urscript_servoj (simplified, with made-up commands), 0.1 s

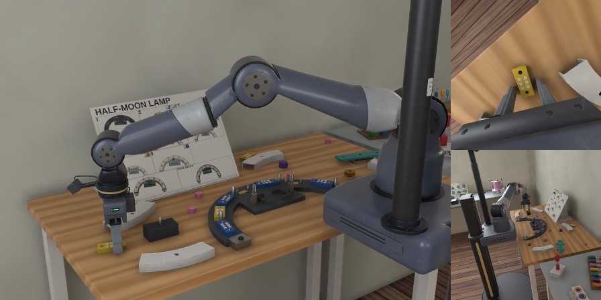R joints -62 81 28 0 71 -9, 373 588 14, 0 1 -100, 94 -33 0, 44. Torso joints 580. Base. Camera -697 984 612, 80 -51 -32, -55 -84 -1
servoj([-1.0790, 1.4075, 0.4875, 0.0062, 1.2407, -0.1600])
rq_move(153)
set_torso([0.580])
set_base([0.000, 0.000, 0.0000])

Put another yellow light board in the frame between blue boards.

servoj([-1.0785, 1.4080, 0.4863, 0.0062, 1.2420, -0.1576])
rq_move(204)
set_base([0.000, 0.000, 0.0001])
